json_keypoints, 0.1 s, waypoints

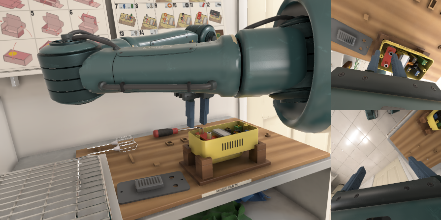R 416 -27 1236, 0 0 -100, 0 100 0, 110. L 302 377 1031, 11 8 -99, 61 -79 0, 30. Base. Camera -270 352 1213, 95 18 -25, 16 -98 -9
{"right": {"points": [416.0, -27.0, 1356.0, 416.0, -91.9, 1236.0, 415.9, 38.1, 1236.1]}, "left": {"points": [288.9, 367.6, 1149.6, 317.3, 357.3, 1030.9, 287.1, 396.9, 1030.6]}, "base": [0.0, 0.0, 0.000]}

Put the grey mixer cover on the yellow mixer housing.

{"right": {"points": [415.7, -27.1, 1356.1, 415.7, -92.1, 1236.1, 415.7, 37.9, 1236.2]}, "left": {"points": [253.5, 422.5, 1158.3, 292.1, 414.6, 1038.8, 224.3, 448.3, 1038.7]}, "base": [0.1, 0.0, 0.000]}
